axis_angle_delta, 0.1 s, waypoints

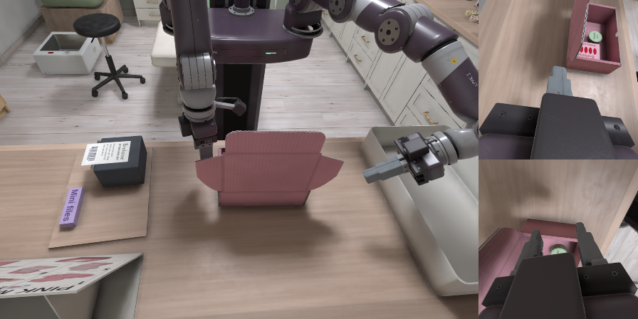R 472 -134 947, 3 0 -100, -96 -27 -3, 54. L 595 234 991, 0 -82 -57, -100 3 -5, 0. Base. Camera 927 -103 1446, -65 9 -76, 8 100 5

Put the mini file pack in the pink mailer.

right position: 0.5 -6.1 0.0; rotation: -0.12 -0.04 0.99 13.1; gripper: 5.3
left position: 0.0 0.0 0.0; rotation: 0.97 0.22 0.13 0.1
base: 0.0 0.0 0.0
